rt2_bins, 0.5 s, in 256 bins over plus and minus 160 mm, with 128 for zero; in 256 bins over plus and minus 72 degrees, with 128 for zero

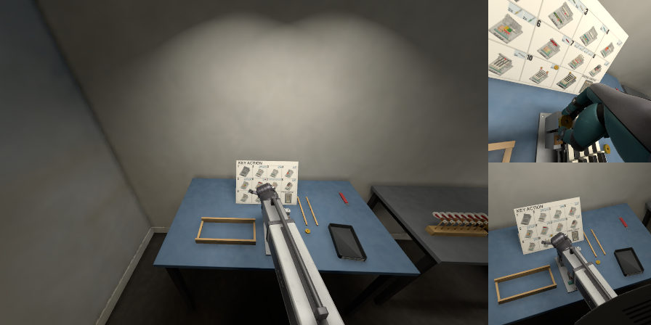R 701 48 114, -9 4 -100, 83 -54 -9, 19, tips 15 28 122, 25 61 123, 6 63 123, -8 28 65, -17 30 56. Base. Camera 43 174 872, 83 2 -56, 3 -100 0

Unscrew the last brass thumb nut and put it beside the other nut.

0 128 129 128 129 127 226 245 128 128 128 128 128 128 128 128 128 128 128 128 128 128 128 128 128 128
